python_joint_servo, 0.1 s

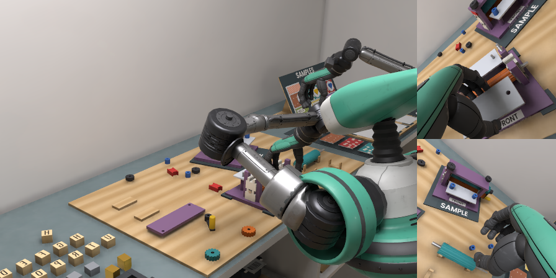R joints 148 62 -104 98 98 -75 22, 579 -261 1051, 0 0 -100, 97 25 0, 31, tips 15 24 124, 22 70 125, 4 69 125, -13 71 122, -27 72 109. L joints 129 16 -93 113 76 -97 109, 462 -45 917, -1 0 -100, -97 -25 0, 49, tips 15 -14 124, 21 -78 126, 4 -78 125, -13 -77 121, -28 -75 109. Torso joints 124. Base. Camera -527 974 1566, 75 -56 -37, -59 -81 2
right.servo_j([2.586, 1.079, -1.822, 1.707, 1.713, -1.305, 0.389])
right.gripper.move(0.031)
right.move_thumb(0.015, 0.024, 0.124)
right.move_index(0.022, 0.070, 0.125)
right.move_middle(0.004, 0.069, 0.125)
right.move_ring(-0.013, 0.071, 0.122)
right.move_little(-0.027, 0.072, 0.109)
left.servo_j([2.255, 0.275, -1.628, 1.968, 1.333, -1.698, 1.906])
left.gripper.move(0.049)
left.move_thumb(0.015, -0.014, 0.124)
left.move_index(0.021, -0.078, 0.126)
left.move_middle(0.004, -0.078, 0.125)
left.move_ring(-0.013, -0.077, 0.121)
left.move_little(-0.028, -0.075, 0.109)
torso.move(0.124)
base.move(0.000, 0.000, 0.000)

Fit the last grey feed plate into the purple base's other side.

right.move_index(0.021, 0.070, 0.125)
left.servo_j([2.252, 0.287, -1.630, 1.984, 1.317, -1.681, 1.902])
left.gripper.move(0.034)
left.move_thumb(0.014, -0.029, 0.122)
left.move_index(0.021, -0.069, 0.125)
left.move_middle(0.004, -0.074, 0.124)
left.move_ring(-0.012, -0.075, 0.121)
left.move_little(-0.027, -0.074, 0.109)
